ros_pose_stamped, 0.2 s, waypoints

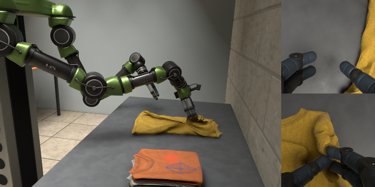R 802 66 887, 43 -24 -87, -21 -96 16, 0, tips 0 -6 143, 12 6 145, -12 7 145. L 589 303 902, 49 8 -87, 17 -99 0, 33, tips 0 26 146, 12 -25 147, -12 -25 147. Base. Camera 771 -998 1268, -20 95 -26, 98 21 1
right_pose: {position: {x: 0.8021, y: 0.0663, z: 0.8866}, orientation: {x: 0.963, y: -0.086, z: 0.231, w: 0.105}}
right_gripper: {position: 0.0000}
right_thumb: {thumb_x: 0.0000, thumb_y: -0.0056, thumb_z: 0.1427}
right_index: {index_x: 0.0115, index_y: 0.0061, index_z: 0.1449}
right_middle: {middle_x: -0.0115, middle_y: 0.0069, middle_z: 0.1455}
left_pose: {position: {x: 0.5893, y: 0.3031, z: 0.9017}, orientation: {x: -0.963, y: -0.081, z: -0.255, w: 0.021}}
left_gripper: {position: 0.0332}
left_thumb: {thumb_x: 0.0000, thumb_y: 0.0256, thumb_z: 0.1456}
left_index: {index_x: 0.0115, index_y: -0.0247, index_z: 0.1470}
left_middle: {middle_x: -0.0115, middle_y: -0.0246, middle_z: 0.1466}
base: {forward: 0.0000, left: 0.0000, turn_left: 0.000}

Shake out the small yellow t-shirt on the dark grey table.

right_pose: {position: {x: 0.7991, y: 0.0978, z: 0.8786}, orientation: {x: 0.957, y: -0.085, z: 0.252, w: 0.117}}
right_thumb: {thumb_x: 0.0000, thumb_y: -0.0011, thumb_z: 0.1405}
right_index: {index_x: 0.0115, index_y: 0.0018, index_z: 0.1428}
right_middle: {middle_x: -0.0115, middle_y: 0.0017, middle_z: 0.1433}
left_pose: {position: {x: 0.5835, y: 0.3095, z: 0.9010}, orientation: {x: -0.962, y: -0.083, z: -0.258, w: 0.023}}
left_gripper: {position: 0.0334}
left_thumb: {thumb_x: 0.0000, thumb_y: 0.0251, thumb_z: 0.1456}
left_index: {index_x: 0.0115, index_y: -0.0248, index_z: 0.1469}
left_middle: {middle_x: -0.0115, middle_y: -0.0239, middle_z: 0.1465}
